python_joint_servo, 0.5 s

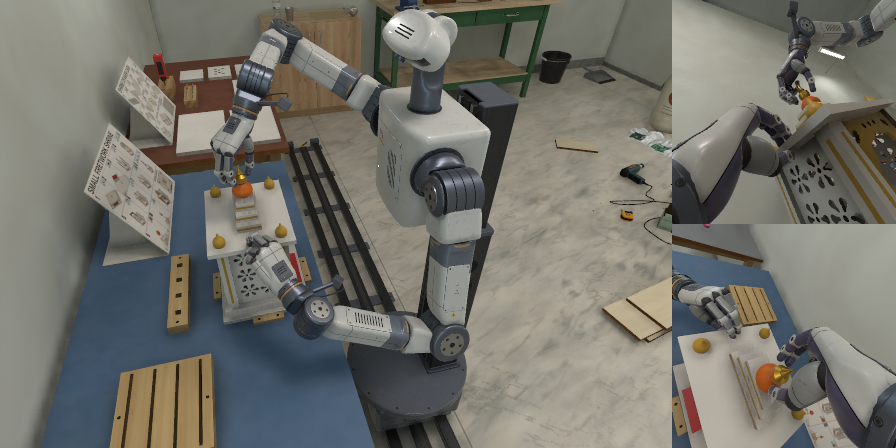R joints 122 34 -99 110 95 -61 40, 495 -19 352, 0 -1 -100, 76 65 0, 37, tips 15 21 124, 24 72 125, 6 73 125, -10 40 66, -21 39 60. L joints 1 18 2 115 117 -49 -75, 488 109 231, 49 -83 -26, -13 23 -97, 7, tips 16 -39 124, 25 -61 125, 8 -61 124, -10 -43 56, -22 -42 51. Torso joints 686. Base. Camera 477 873 895, -18 -76 -63, -97 24 -1
right.servo_j([2.126, 0.595, -1.723, 1.928, 1.653, -1.057, 0.700])
right.gripper.move(0.037)
right.move_thumb(0.015, 0.021, 0.124)
right.move_index(0.024, 0.072, 0.125)
right.move_middle(0.006, 0.073, 0.125)
right.move_ring(-0.010, 0.040, 0.066)
right.move_little(-0.021, 0.039, 0.060)
left.servo_j([0.016, 0.309, 0.031, 2.006, 2.049, -0.849, -1.313])
left.gripper.move(0.007)
left.move_thumb(0.016, -0.039, 0.124)
left.move_index(0.025, -0.061, 0.125)
left.move_middle(0.008, -0.061, 0.124)
left.move_ring(-0.010, -0.043, 0.056)
left.move_little(-0.022, -0.042, 0.051)
torso.move(0.686)
base.move(0.000, 0.000, 0.000)

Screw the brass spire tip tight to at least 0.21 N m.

right.servo_j([1.839, 0.547, -1.466, 1.594, 2.171, -1.270, -0.608])
right.move_index(0.024, 0.073, 0.125)
right.move_ring(-0.010, 0.041, 0.066)
left.servo_j([0.016, 0.314, 0.030, 2.010, 2.046, -0.845, -1.305])
left.gripper.move(0.000)
left.move_thumb(0.021, -0.074, 0.104)
left.move_index(0.022, -0.049, 0.121)
left.move_middle(0.005, -0.046, 0.117)
